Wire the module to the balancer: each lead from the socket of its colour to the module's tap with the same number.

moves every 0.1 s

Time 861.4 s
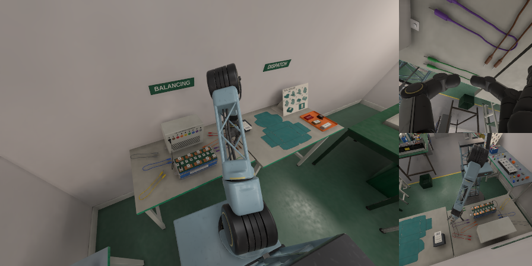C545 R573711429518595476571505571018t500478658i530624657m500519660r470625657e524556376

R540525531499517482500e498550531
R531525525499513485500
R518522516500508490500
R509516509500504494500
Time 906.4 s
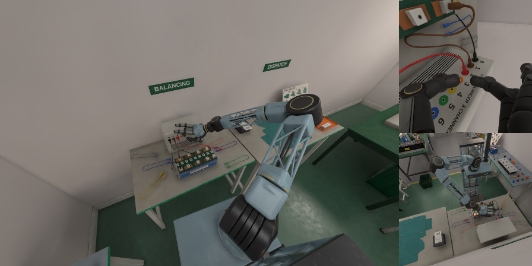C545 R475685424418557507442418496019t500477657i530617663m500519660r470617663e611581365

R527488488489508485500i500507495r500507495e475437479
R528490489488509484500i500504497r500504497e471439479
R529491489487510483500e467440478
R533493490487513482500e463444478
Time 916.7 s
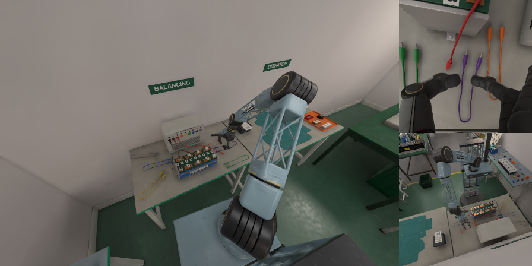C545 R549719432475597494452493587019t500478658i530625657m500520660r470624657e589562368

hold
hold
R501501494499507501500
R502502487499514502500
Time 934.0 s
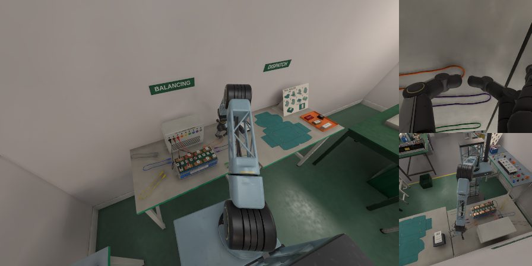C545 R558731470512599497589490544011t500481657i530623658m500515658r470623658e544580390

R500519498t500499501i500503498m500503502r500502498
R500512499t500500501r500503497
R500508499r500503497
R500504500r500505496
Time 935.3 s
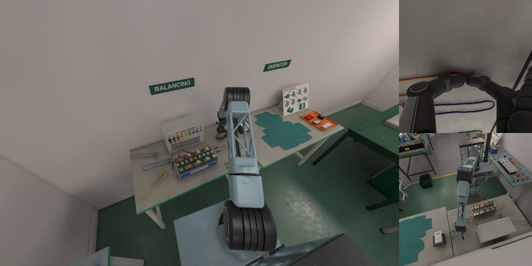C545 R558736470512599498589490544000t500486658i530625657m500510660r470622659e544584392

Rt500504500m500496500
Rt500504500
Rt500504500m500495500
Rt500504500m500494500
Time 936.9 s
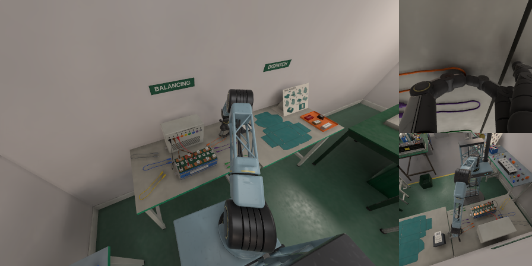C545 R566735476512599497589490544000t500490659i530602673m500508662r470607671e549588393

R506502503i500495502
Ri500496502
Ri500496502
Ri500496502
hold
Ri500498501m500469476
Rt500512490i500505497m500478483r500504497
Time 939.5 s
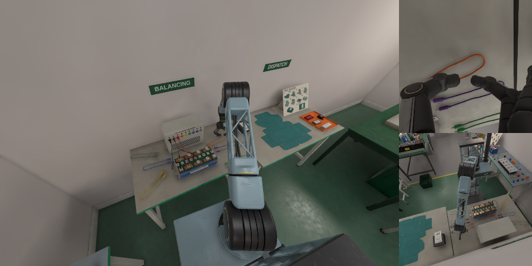C545 R553725468508600495600492501020t500477658i530624657m500520660r470624657e541577389

R463489478495536504500e481488494
R464490478493536505500
R463489479491535506500
R465489479489534507500
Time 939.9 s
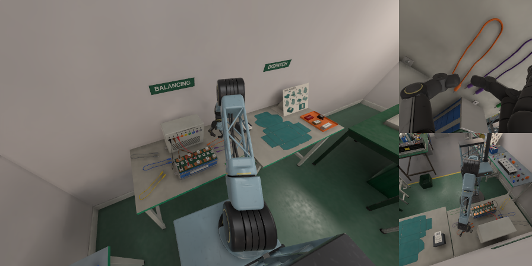C545 R538720459496599485588496453020t500477658i530624657m500520660r470624657e534572387

R466491479486532507500
R468493481484531508500
R473499484485526507500
R479504487487521506500
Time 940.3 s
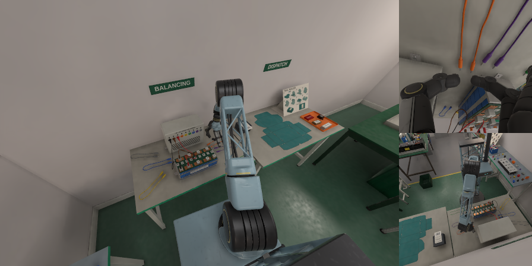C545 R526718451479594472563491423020t500477658i530624657m500520660r470624657e533573387

R486508491490513504500
R492509495494507503500
R497507497
R500503500499501501500
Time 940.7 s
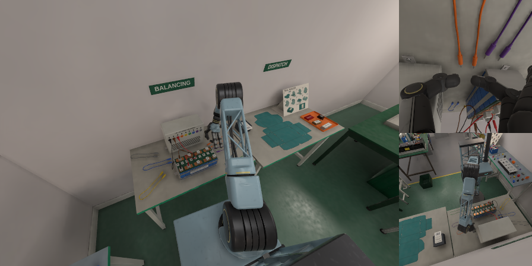C545 R522721449473590467556487418020t500477658i530624657m500520660r470624657e534578389

hold
R500500500500500500500
hold
hold
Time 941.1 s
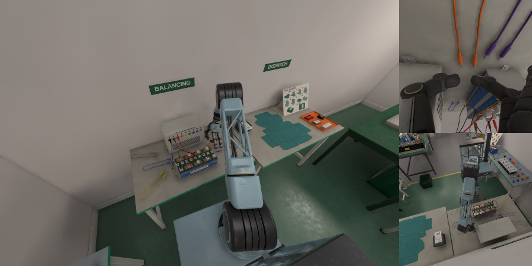C545 R523721449473590467555486418020t500477658i530624657m500520660r470624657e534578390

hold
R500508501
R500516502500499500500
R500525502500498500500
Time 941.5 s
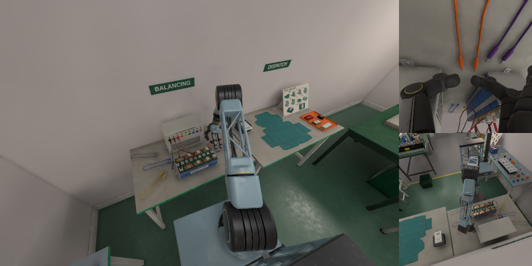C545 R523725450473590466556486418020t500477658i530624657m500520660r470624657e534581391

R500528502500498500500
R500526501
R500520501501499500500
R500513501
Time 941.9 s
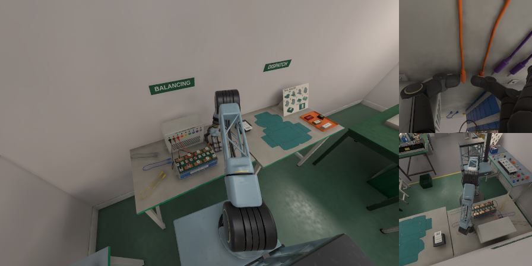C545 R523735450474590466558487420020t500477658i530624657m500520660r470624657e534589394

R500507500
R500503500
hold
hold
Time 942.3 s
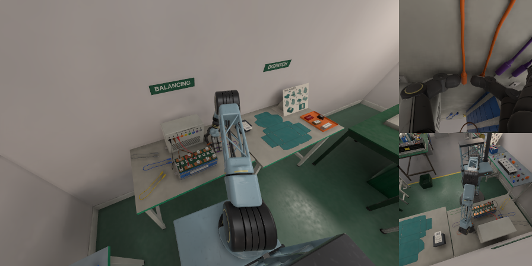C545 R522735451474591467558487420019t500478657i530624657m500520660r470624657e534590394

Rt500501501m500499501
Rt500505501m500496501
Rm500495500
Rm500495500
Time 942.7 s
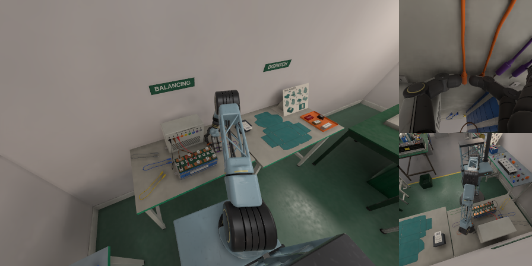C545 R522735451474591467558487420012t500481658i530624657m500516660r470624657e534590394

Rt500504500m500495500
Rm500495500
Rt500503500m500495500
Rt500499500m500499500
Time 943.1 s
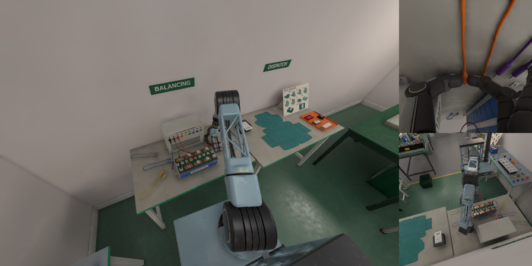C545 R522735451474591467558487420005t500483658i530624657m500512661r470624657e534590394

Rt500502499i500498502m500495497r500499501
Ri500496504r500498502
Rt500503499i500495505m500495497r500497503
Rm500494497
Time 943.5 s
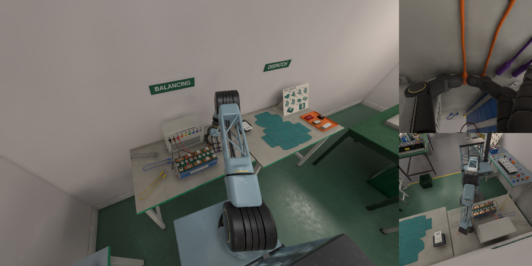C545 R522735451474591467558487420005t500483658i530623658m500511660r470622659e534590394

Rt500504498i500497503r500497502
R500502499t500505498i500496503m500493497r500498502
Rm500492496r500497502
R500499499t500506497i500496503r500495503
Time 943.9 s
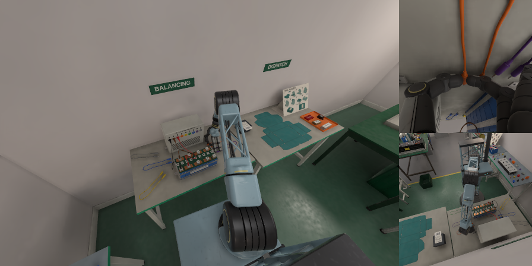C545 R523735450475591466558486420005t500483658i530621660m500511660r470619662e533590394

R500495499m500490495r500496503
R501487499502498502500t500507496i500498502r500495503
R503478498503495504500i500499501m500489494r500496503e513479493
R507467496506490507500t500508496i500501499m500488493r500496503
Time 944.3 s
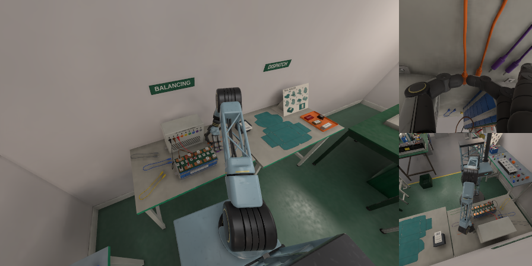C545 R524729450474591467562490422005t500483658i530617664m500511660r470613666e535586393

R510460493508485510500i500499500m500487493r500496503
R514454492511479513500t500509495m500486492
R516451491513474515500i500496503r500497502
R519450490514471516500t500510494i500493504m500485491
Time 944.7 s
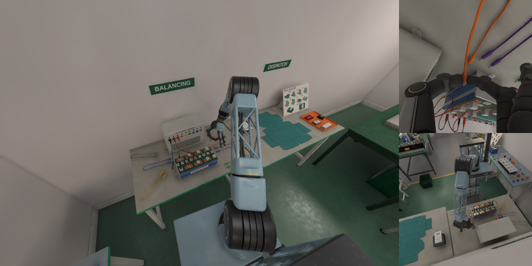C545 R529711446466590473583515446004t500484658i530614665m500511661r470609668e547569385

R519449489515470517500m500484490
R518450489515470518500t500511494i500496503m500483490r500499501
R519450490516471518500i500498501m500483489r500498501
R520451491516471517500e543478472
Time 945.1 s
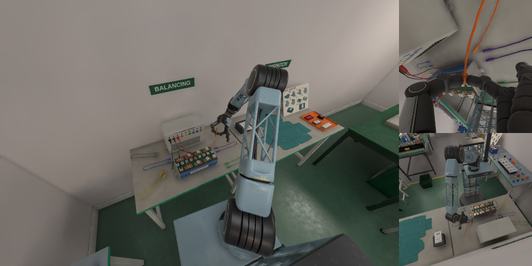C545 R536691442456587477590543489004t500484658i530608669m500511661r470608670e563556374

R520451492517471516500t500512493i500497501m500481488r500498501e541481472
R522455497518472515500
R525459504519472515500t500513492i500498501m500480487r500498501
R529465513520473515500
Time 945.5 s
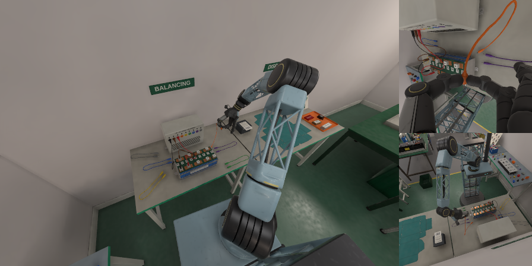C545 R545673442447582480574556536004t500484658i530605670m500511661r470606670e578549363

R533469520521473514500t500514491i500498502m500479486r500497501
R536473525522473514500
R537475529523474514500t500515491i500498502m500477485r500498501
R537477531524474513500
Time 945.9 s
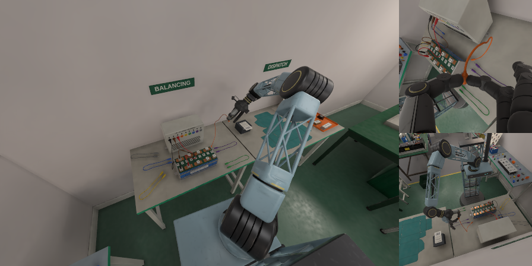C545 R559661452439577484542550576004t500484658i530604672m500511661r470603672e592555361

R538477531525475512500t500515490i500497501m500476484r500498502
R537477531526476511500t500516490m500475483
R537478531526476511500
R536478531527476511500t500517489i500498501m500474482r500497501
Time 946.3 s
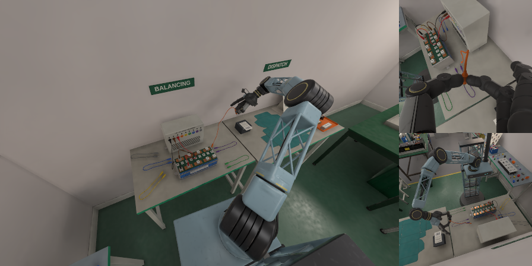C545 R574651465432572488505521598004t500484659i530601673m500511661r470602673e603567363

R534480530528476511500m500473481r500497501
R525484523528477511500
R514492515528478510500t500518488i500498501m500472480r500498501
R498501504528479509500e518517494
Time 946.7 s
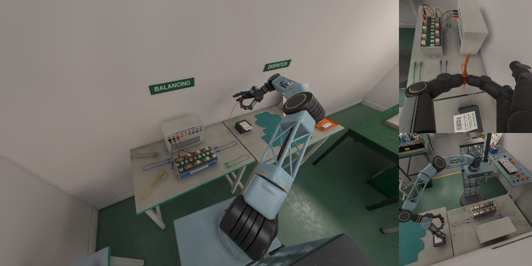C545 R583646473425566492473481595004t500484659i530599674m500511661r470598674e609582367

R486508494529480508500t500519487i500497502m500471478r500498501
R474515485531481508500
R464521479532482507500i500497501r500497501
R458525475532482507500
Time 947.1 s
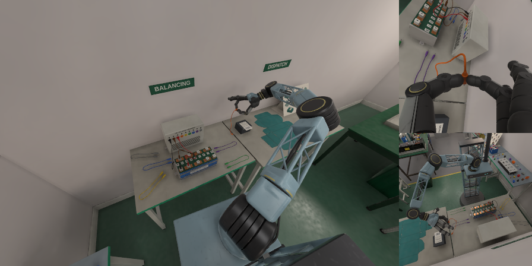C545 R572652467420560498455442567004t500484659i530596676m500511661r470596675e620582358

R458525473533482507500
R458526473532482507500
R457525473531483507500
R453525473527486506500e525528484
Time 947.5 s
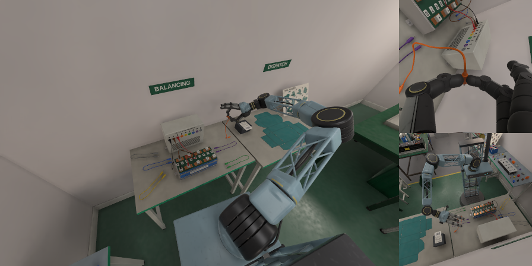C545 R555662457414552502450416523004t500484659i530595676m500511661r470595676e631587348

R450526472523488505500e522528485
R446526470518491503500e516525490
R443525469515493503500e511521494
R440524467511495502500e507518498
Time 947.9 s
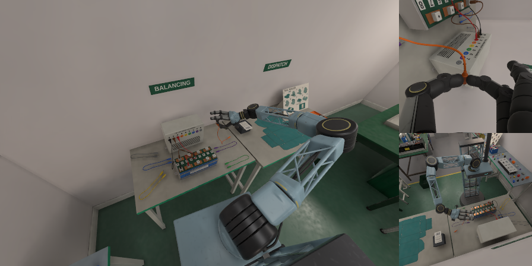C545 R533672445412547504453412495004t500484659i530595676m500511661r470595676e638597344

R440524467508496502500e504517502
R438525467506498501500
R438525467505498501500
R438525466
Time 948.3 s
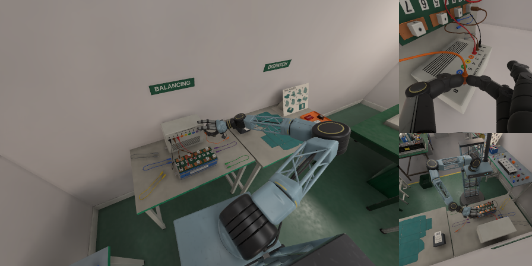C545 R509682432411545505455412485004t500484659i530595676m500511661r470595676e638604346

R439525466501499500500
R439525468
R442523471500500500500
R449519478
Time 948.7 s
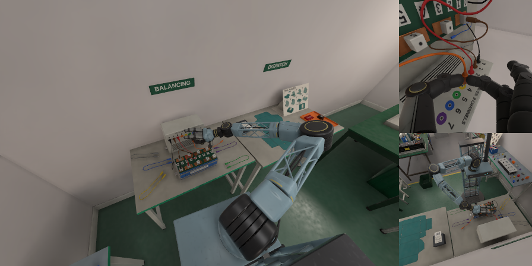C545 R485691420411545504455412484004t500484659i530595676m500511661r470595676e633609355

R457516487
R468511496
R478507503
R488503507
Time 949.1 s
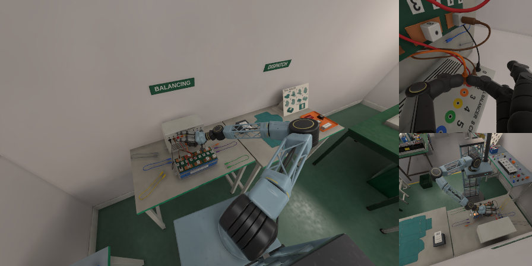C545 R473695419411545504455412484004t500484659i530595676m500511661r470595676e625613364

R493501507t500517488i500498501m500473481r500498501
R497500505t500514491i500495503m500478486r500495503
Rt500510493i500494503m500483490r500494503
Rt500509494i500497501m500485491r500497501
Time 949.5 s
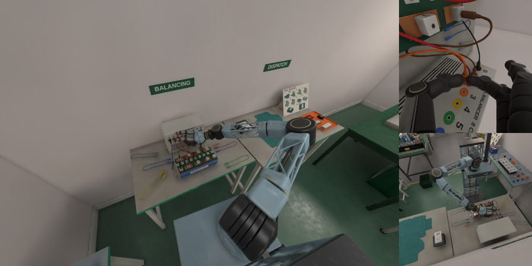C545 R472695421411545504455412484004t500484658i530591678m500511661r470590678e623614365

Ri500501499r500501499
hold
R499500502i500503499r500504499
R497501507501500500500
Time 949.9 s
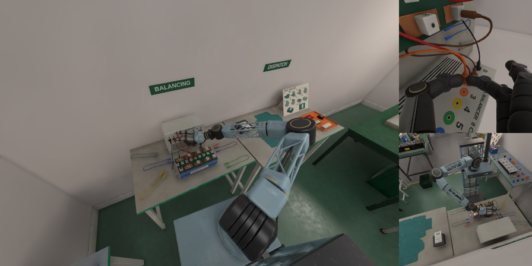C545 R472695421411545505455412484004t500484658i530593677m500511661r470593677e623614366

R495501512502499501500
R493501517502498501500
R492501519502498501500
R492501517
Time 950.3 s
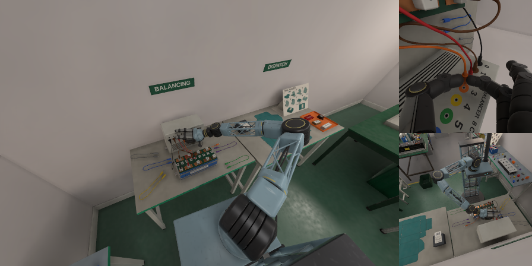C545 R469695428410544504457412481004t500484658i530593677m500511661r470594677e620617369

R494501512
R497500508e494500505
R498500506501500500500e496498503
R498500503i500501500
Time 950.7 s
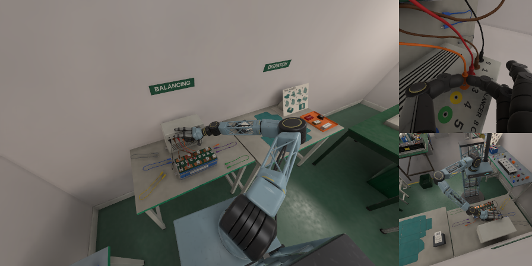C545 R468695431410543504457412480004t500484658i530593677m500511661r470594677e618617371

Rt500510494m500484490
Rt500512492m500481487r500501499
Rt500514491m500478485
Rt500516490m500475483
Rt500517488m500473480
Rt500519487m500470478
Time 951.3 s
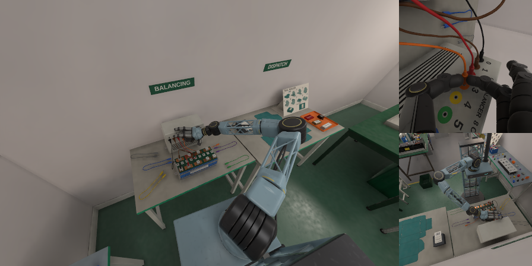C545 R468695431410543504457412480004t500484658i530594677m500511661r470595676e617617371

R499500503
R497500505
R496500507
R496500507
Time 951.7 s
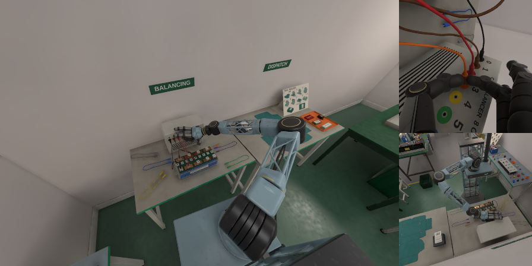C545 R467695432410543504457412480004t500484659i530594677m500511661r470595676e617617372

R495500509
R495501508
R496501505
hold
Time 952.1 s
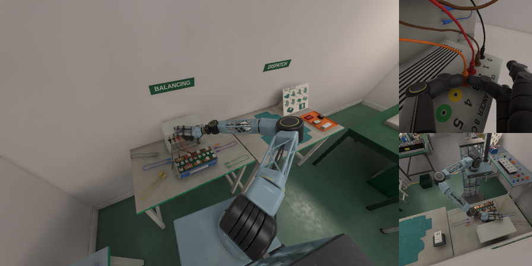C545 R466695435410543504457412480004t500484659i530594677m500511661r470595676e615617373

hold
Rt500516490m500475483
R497501502t500506496m500490494
Rt500499500m500499500
R497501501m500501500
R498501500t500499500
R500500499t500498500m500502500
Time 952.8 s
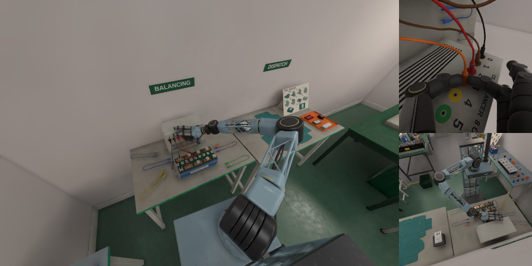C545 R466695435410543504457412480006t500483658i530594677m500512661r470595676e615618373

R504498498t500496500m500503500
R509495498t500493500i500509496m500508500r500508496
R517489499499500500500i500517491m500508500r500516491
R523483500t500497500i500517490m500505500r500517491
